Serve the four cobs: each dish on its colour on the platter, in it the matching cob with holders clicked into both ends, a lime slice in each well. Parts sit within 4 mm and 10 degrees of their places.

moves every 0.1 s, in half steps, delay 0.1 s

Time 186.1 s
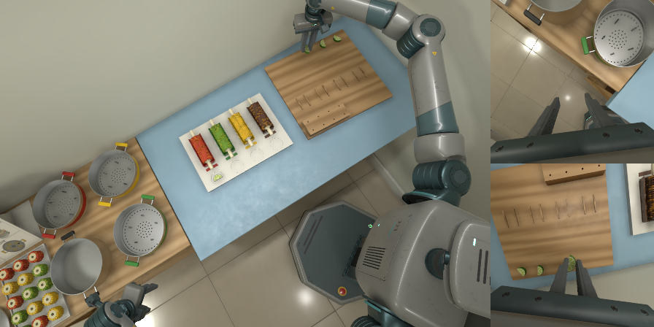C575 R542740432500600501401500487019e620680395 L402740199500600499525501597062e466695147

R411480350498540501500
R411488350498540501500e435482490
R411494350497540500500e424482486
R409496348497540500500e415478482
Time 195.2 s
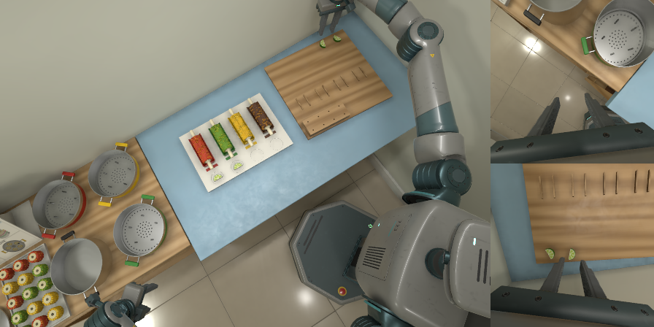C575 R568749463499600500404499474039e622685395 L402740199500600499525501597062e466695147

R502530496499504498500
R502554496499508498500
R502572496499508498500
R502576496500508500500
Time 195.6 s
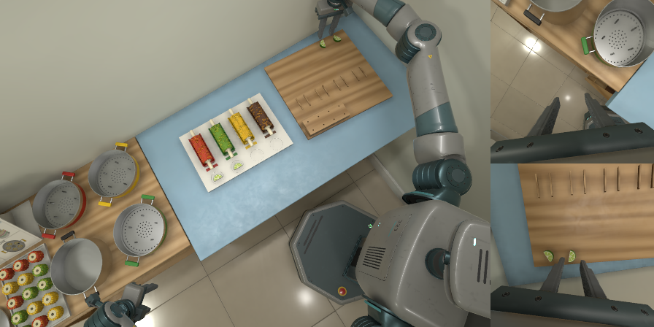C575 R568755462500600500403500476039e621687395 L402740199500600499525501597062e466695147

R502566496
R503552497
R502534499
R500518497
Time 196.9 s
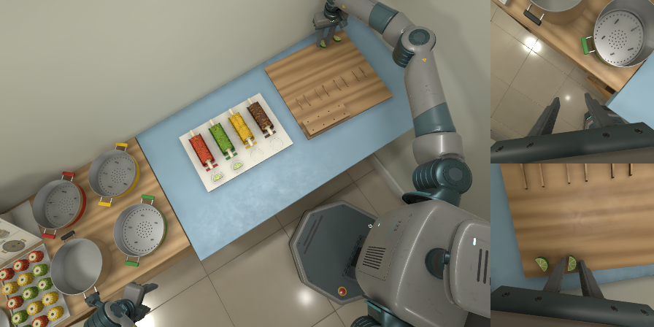C575 R569768462500600499402500479033e621693396 L402740199500600499525501597062e466695147

hold
R502496499500500500497
hold
R502496499501500502497
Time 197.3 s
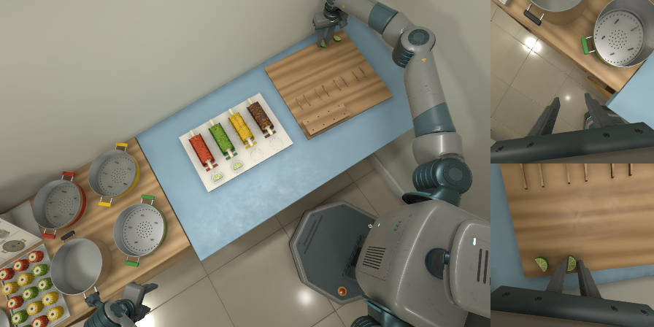C575 R568768462500600499402500479027e621693396 L402740199500600499525501597062e466695147

hold
R503498497500500500497
R502498496
R500498497500500500497
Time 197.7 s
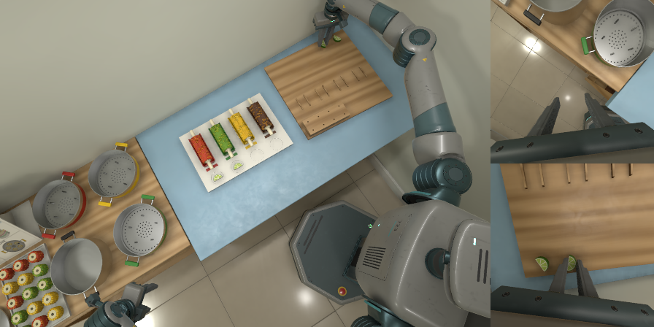C575 R569768462500600499402500479021e622693396 L402740199500600499525501597062e466695147

R500498497
R500498497500500500497
hold
R502498499500500500497
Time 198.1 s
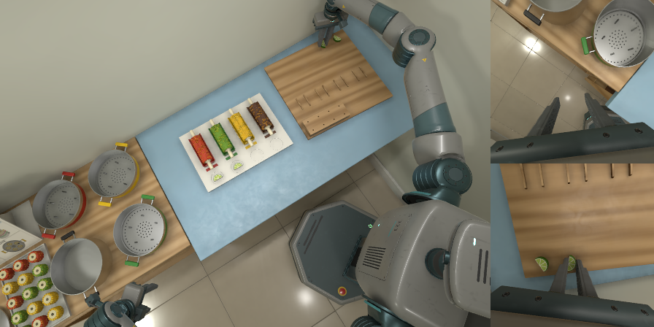C575 R568768462500600499402500479019e621693396 L402740199500600499525501597062e466695147

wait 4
R503498497
hold
hold
hold
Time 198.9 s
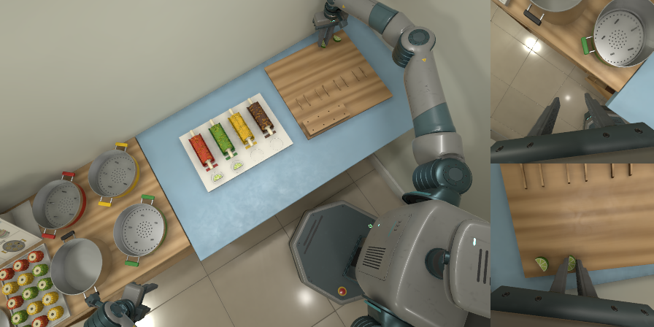C575 R569768462500600499402500479019e621693396 L402740199500600499525501597062e466695147

R502482499
R500462497
R499424496e493464498
R498396489500502500500
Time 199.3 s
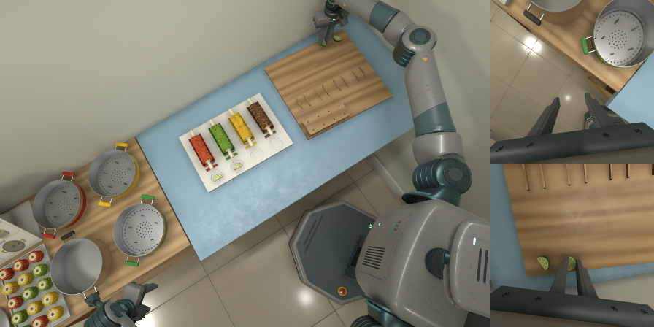C575 R569765462500600499402500479019e621692396 L402740199500600499525501597062e466695147

R485386468500508500500
R469394440500516500500
R451414407502524499500
R435430384500530500500
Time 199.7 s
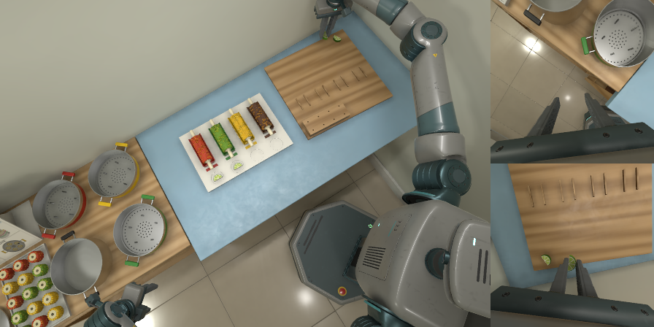C575 R565748457500600500401500484019e624685395 L402740199500600499525501597062e466695147

R427446368499534498500
R421458359497536500500
R420470354497536500500e485482498
R419478353498536501500e475482498
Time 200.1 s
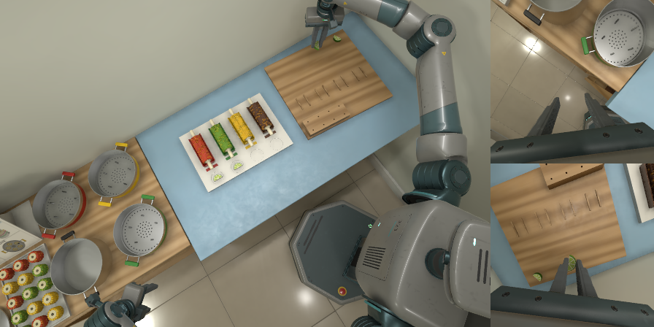C575 R553739436500600500400500504019e628681395 L402740199500600499525501597062e466695147

R418484351498536501500e463482498
R418490351497536500500e449482497
R418494351497536500500e439480495
R418498351497536500500
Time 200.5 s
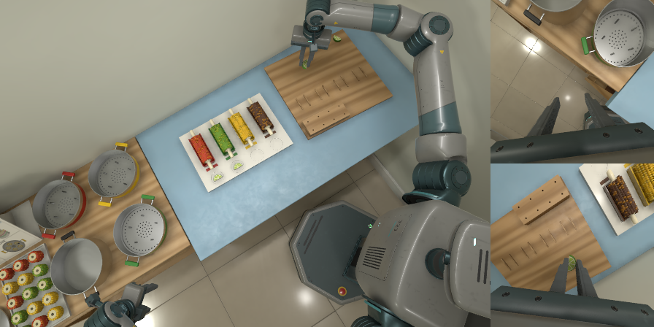C575 R539736412500600501403500524019e624678394 L402740199500600499525501597062e466695147

R418500351498536501500
R418500351498536501500
R418500354498536501500
R418500354497536500500e397478476
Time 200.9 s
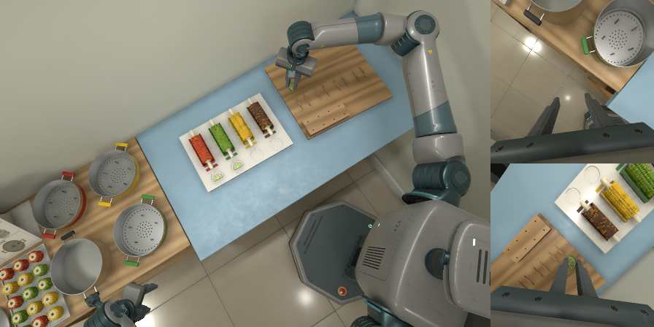C575 R525736388500600501410500544019e612675393 L402740199500600499525501597062e466695147

R419500353497536500500e394474470
R419500353498536501500e389476464
R420500354498538501500e387480458
R419508356498538501500e383484451
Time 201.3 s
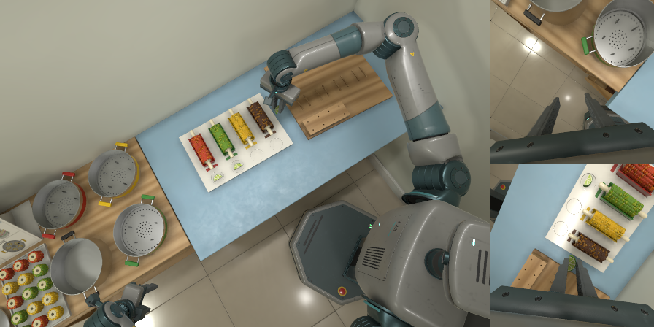C575 R511737364501600501421500562019e595671389 L402740199500600499525501597062e466695147

R423528360498538501500e386494448
R428552369498540501500e386510446
R439578388498538501500e404526454
R452592412498536501500
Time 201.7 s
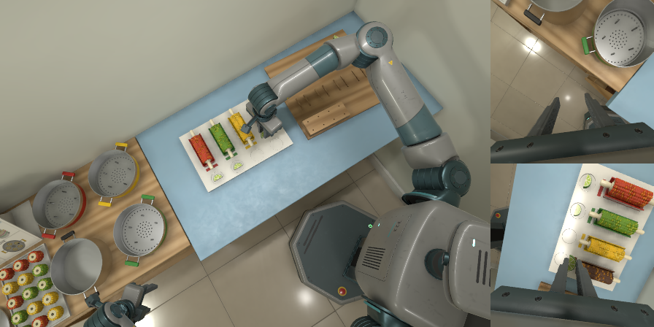C575 R498742341501600500437500578019e576669381 L402740199500600500525501597062e466695147

R469584440500526503500
R481564463500518503500
R493536483
R499516493498504501500
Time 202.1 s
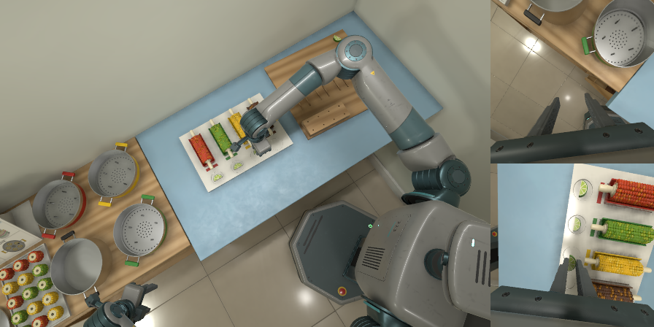C575 R492755331500600500449500586019e564674375 L402740199500600500525501597062e466695147

hold
hold
hold
hold
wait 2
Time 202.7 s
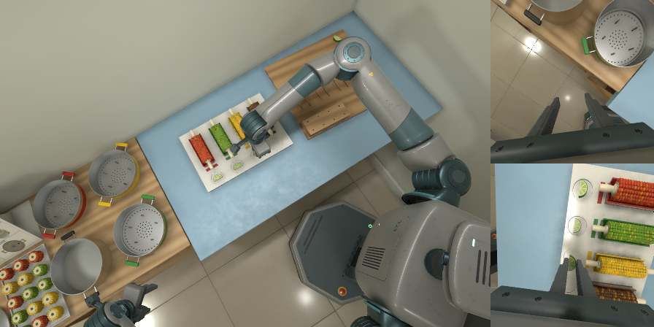C575 R492757330500600500450500587019e564675375 L402740199500600500525500597062e466695147

R503498503
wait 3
R503510500
R503524500
R503544500
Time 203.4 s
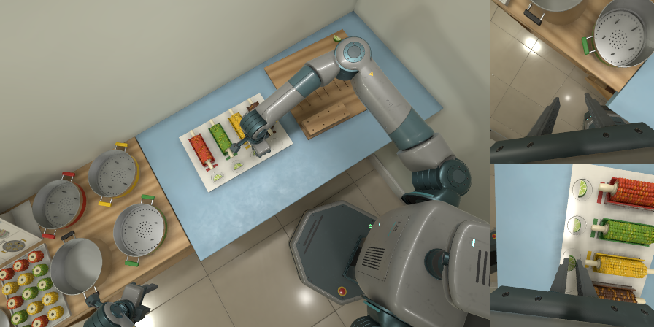C575 R492757331500600500450500587019e564676375 L402740199500600500525500597062e466695147

R501556502501502502500
R501554502
R503540500
R503522500
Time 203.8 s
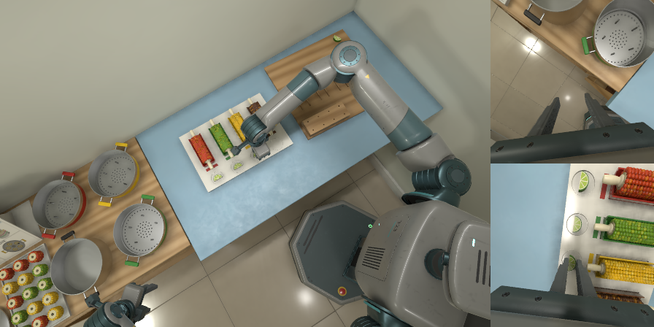C575 R492765331500600500451500587019e563680375 L402740199500600500525500597062e466695147

R503510500500500500513
R504502502
hold
hold
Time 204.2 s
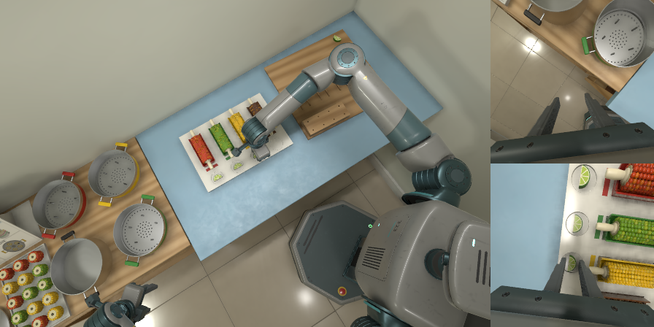C575 R492768331500600500451500587032e562682375 L402740199500600500525500597062e466695147

R503498500
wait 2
R503482500
R503460500
R505424506498504501500
R512400514498512501500e522444504
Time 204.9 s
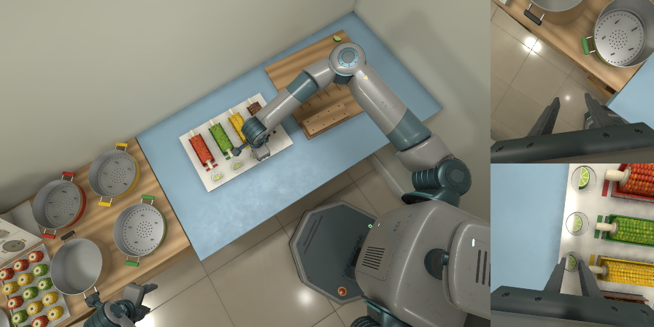C575 R492766331500600500451500587032e563681375 L402740199500600500525500597062e466695147

R529398539500534500500
R548412567500560500506
R569432600500590500500
R584444620500610500500
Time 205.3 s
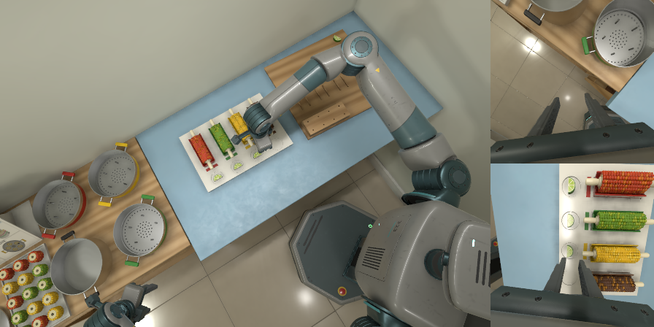C575 R495751336499600500466499594033e569672378 L402740198500600500525500597062e466695147

R593456634500620500500
R596466637499624498500e622486545
R597476638499626498500
R598484640500628497500
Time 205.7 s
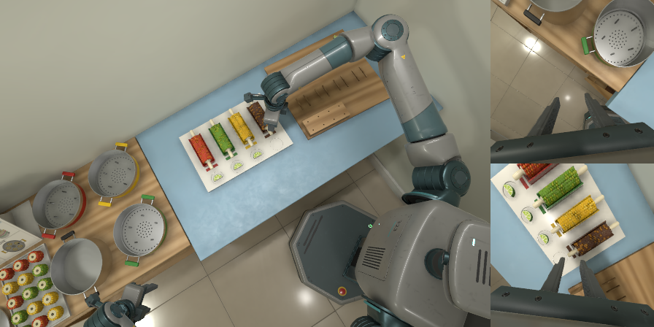C575 R509742357499600500530500595038e590668387 L402740199500600500525500597062e466695147

R598490643502628499500
R598494643502628499500
R600498644502626499500e602516517
R600498641502626499500e593518512
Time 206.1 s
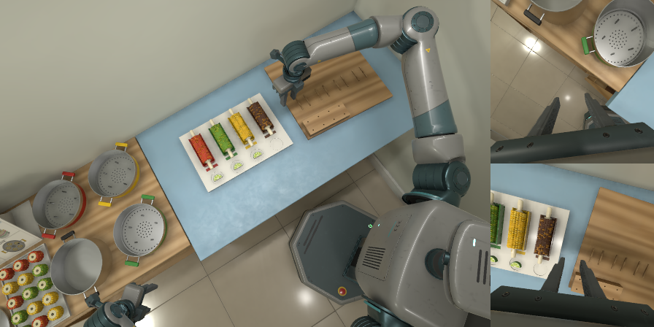C575 R525741380500600500587500550038e610670392 L402740199500600500525500597062e466695147

R600498641502626499500e586516507
R598498640502626499500e576522505
R598498643502626499500e568518502
R598498643502626499500e554518501
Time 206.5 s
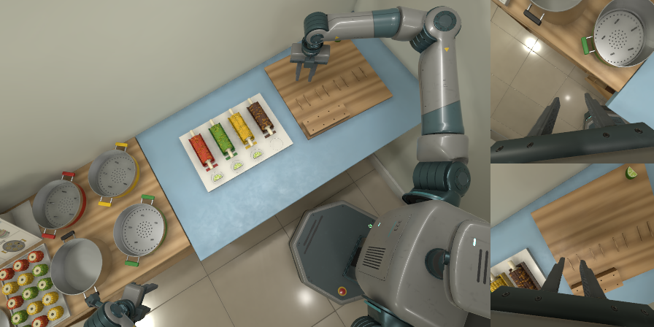C575 R542740404500600500598500480038e627673393 L402740199500600500525500597062e466695147

R598498643502626499500e543516500
R598500640502626499500e530514501
R598502640502626499500e517510501
R598506640502626499500
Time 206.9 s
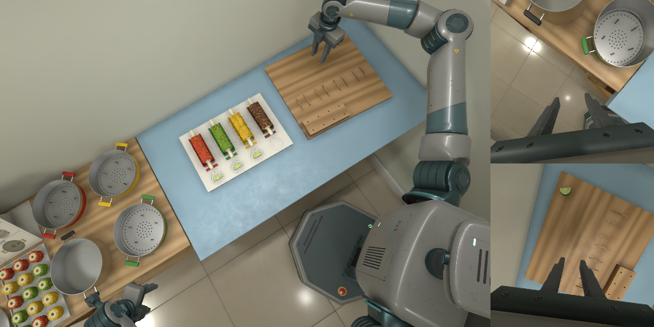C575 R558741428500600499559499419038e636676393 L402740199500600500525501597062e466695147

R596514640502626499500
R594524638502626499500
R586532629503618497500
R578536613503606497500
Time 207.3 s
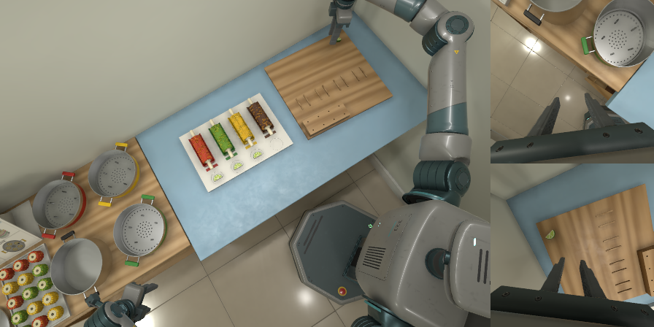C575 R574743451500600498490498401038e637678394 L402740199500600500525501597062e466695147

R558530585504582499500
R540520558504556499500
R521510533504530499500
hold
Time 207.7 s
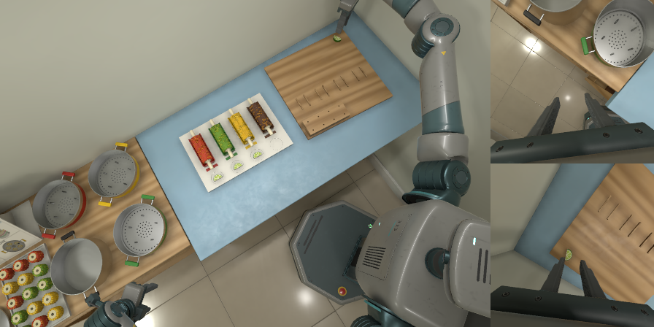C575 R585749467499600498442498419038e630681395 L402740199500600499525501597062e466695147

hold
hold
hold
hold
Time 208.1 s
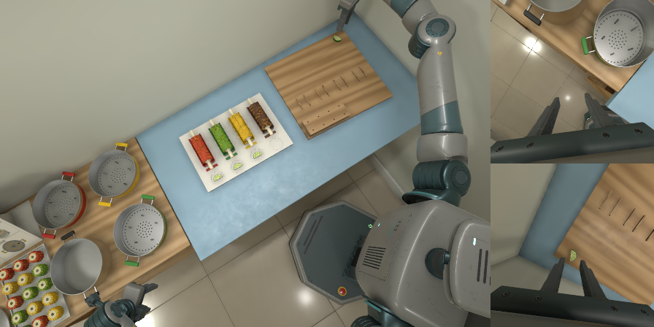C575 R586749469500600499437500422038e628681395 L402740199500600499525501597062e466695147

hold
R499496496
R498496494
hold
hold
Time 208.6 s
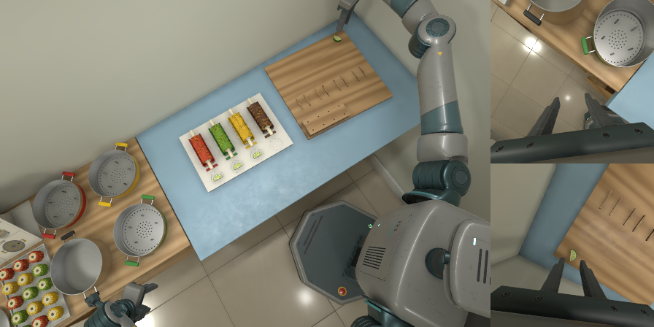C575 R586749469500600500437500422038e628681395 L402740199500600499525501597062e466695147

hold
R502516496
R500538494
R500568494
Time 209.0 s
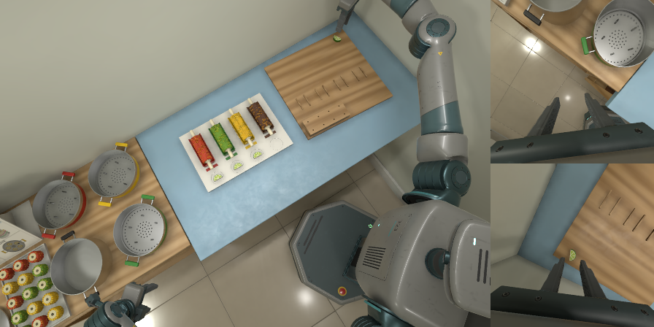C575 R586751469500600500437500422038e628681395 L402740199500600499525501597062e466695147

R500586494500498500500
R499584496
R499568496e490526501
R500540497e489510499
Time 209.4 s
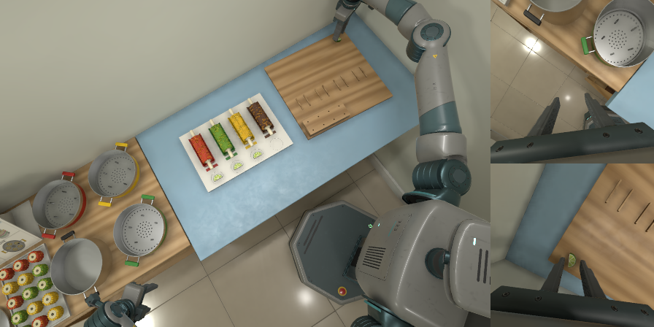C575 R585764468501600499438500422038e629687395 L402740199500600499525501597062e466695147

Re492506499
hold
hold
hold
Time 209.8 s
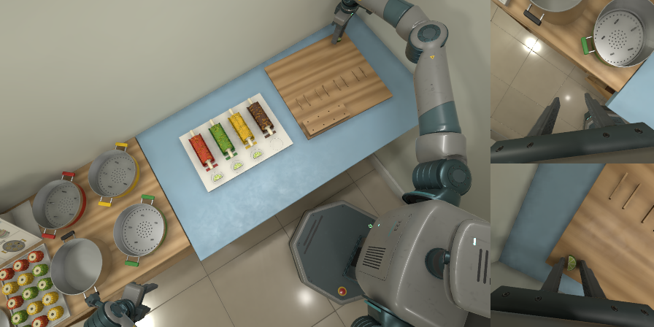C575 R585768468500600500438500422038e628688395 L402740199500600499525501597062e466695147

R503498497500500500497
hold
R502498496500500500497
hold
R500496497501500502497
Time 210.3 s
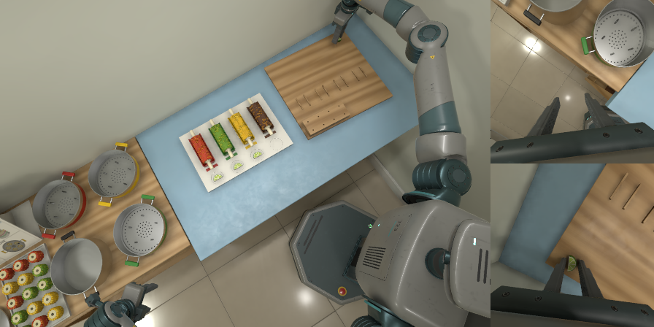C575 R585768468500600500438500422031e628688395 L402740199500600499525501597062e466695147

hold
R502496499500500500497
R502498499500500500500
R500498497500500500497
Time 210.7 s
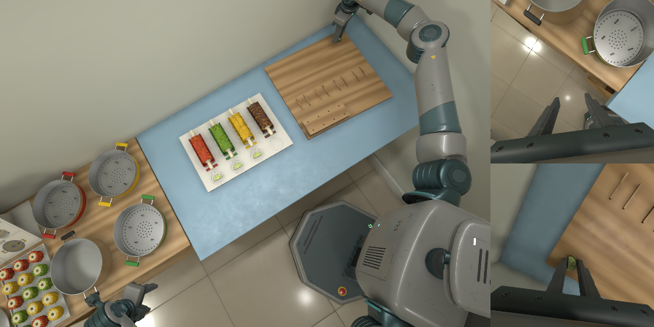C575 R585768468500600500438500422025e629688395 L402740199500600499525501597062e466695147

hold
R502496496500500500497
hold
R503496497500500500497
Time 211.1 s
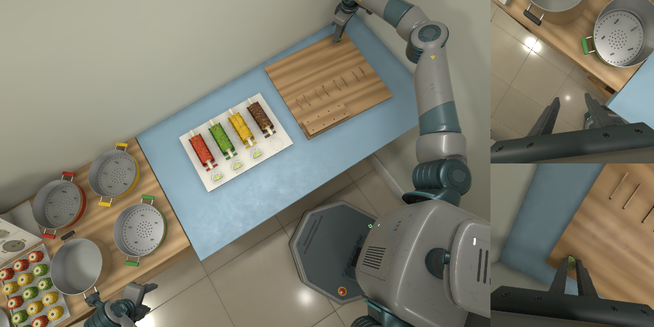C575 R585768468500600500438500422020e629688395 L402740199500600499525501597062e466695147

hold
R502498499500500500497
R500498497
R500498497500500500497
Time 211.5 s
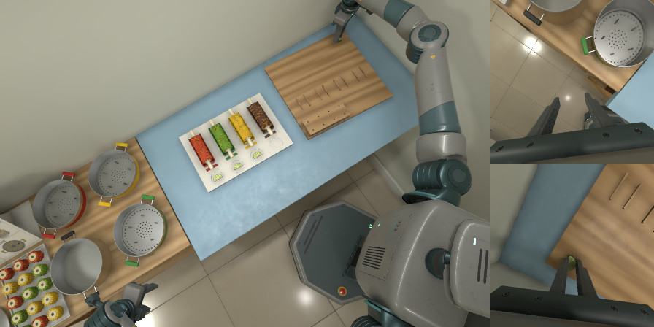C575 R585768468500600500438500422019e629688395 L402740199500600499525501597062e466695147

hold
hold
R500480497
R500460497
R500424494500498500500
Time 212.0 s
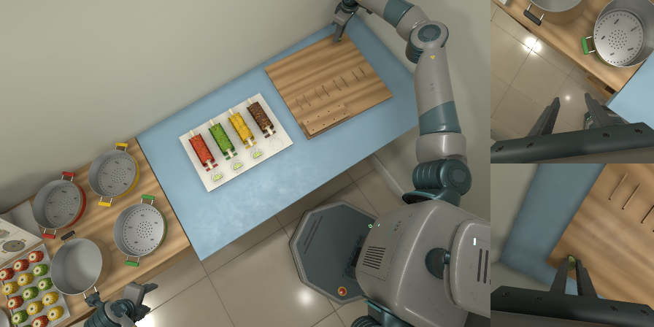C575 R585767468500600500438500422019e628688395 L402740199500600499525501597062e466695147

R499396490500494500500
R488388471500476500500
R474396449500454500500
R455416415500422500500e539464493
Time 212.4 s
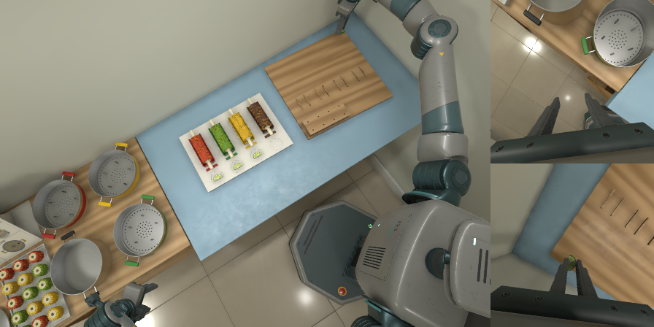C575 R584752466500600500444500417019e631683395 L402740199500600499525501597062e466695147

R439432388500398500500e539468493
R429446371500382500500e536480492
R423456360500374500500e520486496
R422466356499370498500e506490498
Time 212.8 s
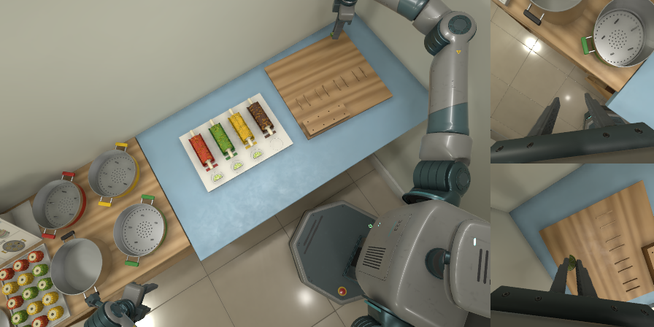C575 R574740449500600501498501400019e639678393 L402740199500600499525501597062e466695147

R420476354497368500500e492488499
R419484353497368500500e479486500
R419490353497370500500e469484501
R418494351497370500500e456482501
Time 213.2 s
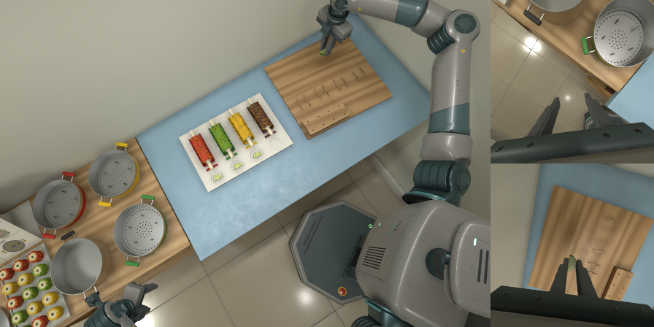C575 R560737425500600501567500426019e640676393 L402740199500600499525501597062e466694147

R418496351497370500500e443480502
R418500351497370500500e432480501
R418500351497370500500e425478499
R416500350497370500500e415478497
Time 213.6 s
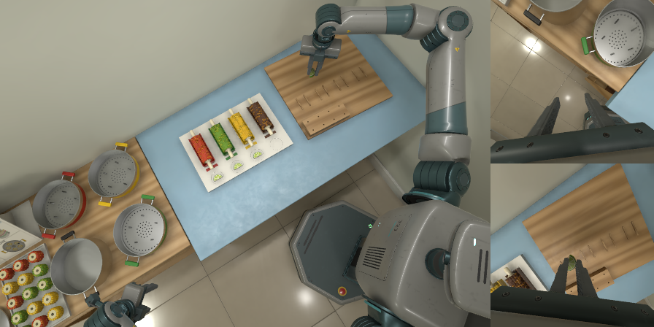C575 R546736401501600501600499491019e633673393 L402740199500600499525501597062e466695147

R418500351497370500500e404476494
R416500350497370500500e394476489
R418502351497370500500e388478484
R420506354497370500500e384484480
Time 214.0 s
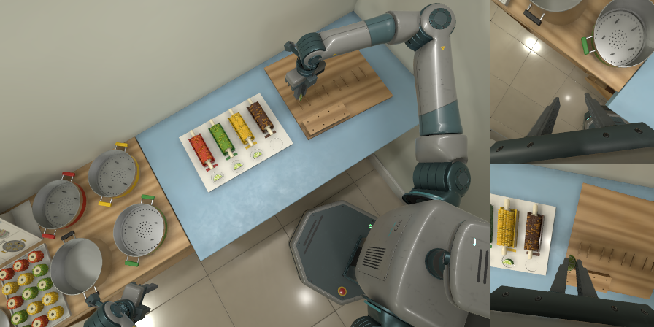C575 R532736377501600501579499561019e618668392 L402740199500600499525501597062e466694147

R423516360497370500500e384492477
R431536372497370500500e387508477
R437558385497372500500e392524477
R450580406497380500500e408540483
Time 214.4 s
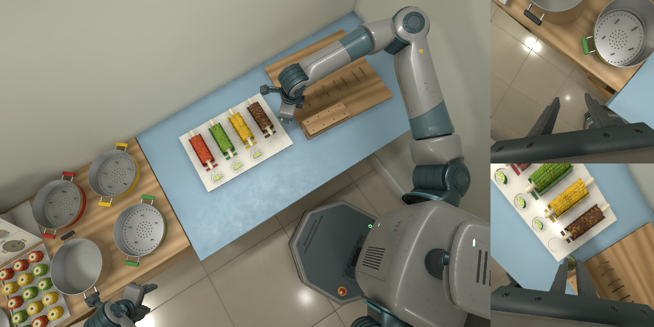C575 R520740355501600501516498599019e599666389 L402740199500600500525501597062e466695147

R461592428496394501500e423548485
R475580450497418503500
R486560469498444501500
R494532484500468503500
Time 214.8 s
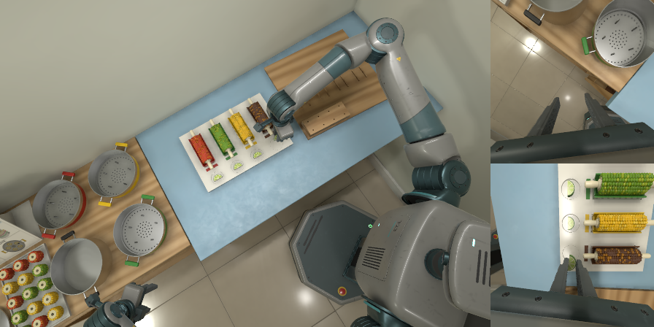C575 R513754343501600501459500591019e586672386 L402740199500600500525501597062e466694147

R499514493
hold
hold
hold
hold
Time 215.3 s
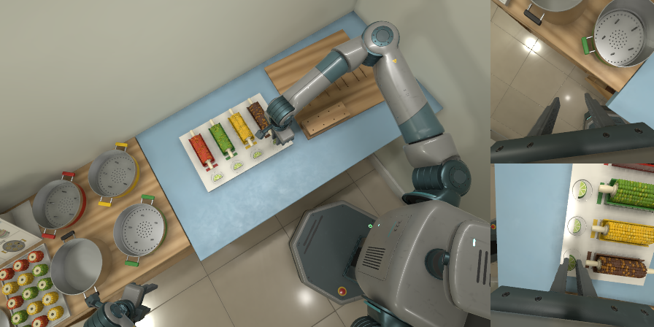C575 R512756342500600501451499587019e584674386 L402740199500600500525500597062e466694147

hold
R503498503
hold
hold
R504500502
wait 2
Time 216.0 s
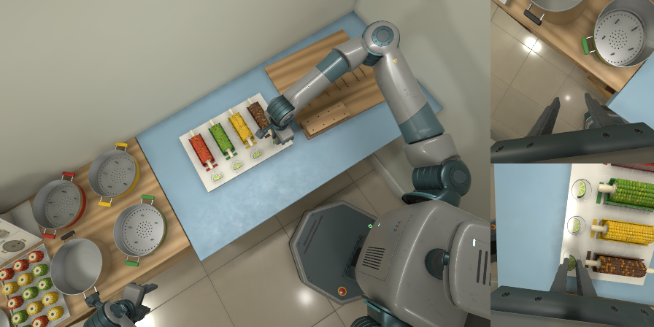C575 R512757342500600501451499587019e584675386 L402740199500600500525500597062e466694147

hold
R503510500
R503524500499500498500
R503544500
R500556500
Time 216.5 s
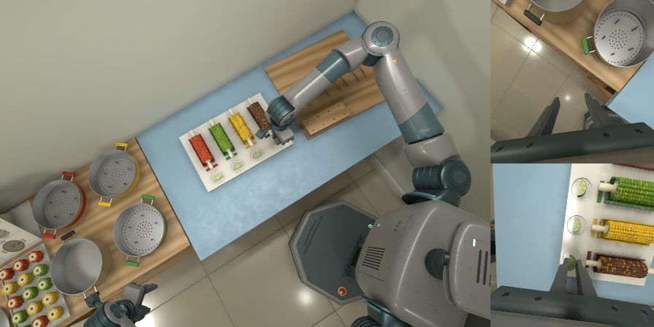C575 R512758342500600500451500587019e584676386 L402740199500600500525500597062e466694147

R501552502
R503540500
R503522500
R503510500500500500514
